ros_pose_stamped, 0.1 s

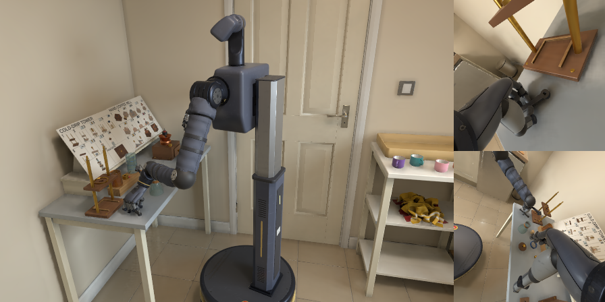R 360 -111 1048, 0 0 -100, 18 98 0, 96, tips 15 -12 123, 21 106 124, 4 106 125, -13 107 122, -28 104 102. L 412 363 756, 0 0 -100, -32 -95 0, 1, tips 18 -34 106, 18 -57 108, 6 -44 65, -10 -41 57, -22 -41 52. Base. Camera -589 1244 1541, 46 -81 -36, -88 -48 -3
right_pose: {position: {x: 0.3596, y: -0.1112, z: 1.0475}, orientation: {x: 0.089, y: 0.996, z: 0.000, w: 0.000}}
right_gripper: {position: 0.0960}
right_thumb: {thumb_x: 0.0149, thumb_y: -0.0120, thumb_z: 0.1231}
right_index: {index_x: 0.0211, index_y: 0.1057, index_z: 0.1242}
right_middle: {middle_x: 0.0040, middle_y: 0.1063, middle_z: 0.1253}
right_ring: {ring_x: -0.0125, ring_y: 0.1067, ring_z: 0.1216}
right_little: {little_x: -0.0281, little_y: 0.1044, little_z: 0.1022}
left_pose: {position: {x: 0.4116, y: 0.3630, z: 0.7559}, orientation: {x: -0.987, y: 0.160, z: -0.001, w: 0.001}}
left_gripper: {position: 0.0012}
left_thumb: {thumb_x: 0.0180, thumb_y: -0.0340, thumb_z: 0.1063}
left_index: {index_x: 0.0185, index_y: -0.0567, index_z: 0.1077}
left_middle: {middle_x: 0.0063, middle_y: -0.0437, middle_z: 0.0646}
left_ring: {ring_x: -0.0096, ring_y: -0.0406, ring_z: 0.0575}
left_little: {little_x: -0.0216, little_y: -0.0411, little_z: 0.0521}
base: {forward: 0.0000, left: 0.0000, turn_left: 0.000}

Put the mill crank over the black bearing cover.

right_pose: {position: {x: 0.3600, y: -0.1108, z: 1.0475}, orientation: {x: 0.089, y: 0.996, z: 0.000, w: 0.000}}
right_index: {index_x: 0.0211, index_y: 0.1056, index_z: 0.1243}
left_pose: {position: {x: 0.4114, y: 0.3631, z: 0.7557}, orientation: {x: -0.987, y: 0.160, z: 0.001, w: -0.001}}
left_gripper: {position: 0.0005}
left_thumb: {thumb_x: 0.0190, thumb_y: -0.0490, thumb_z: 0.0979}
left_index: {index_x: 0.0216, index_y: -0.0422, index_z: 0.0983}
left_middle: {middle_x: 0.0063, middle_y: -0.0441, middle_z: 0.0634}
left_ring: {ring_x: -0.0106, ring_y: -0.0414, ring_z: 0.0569}
left_little: {little_x: -0.0215, little_y: -0.0417, little_z: 0.0508}
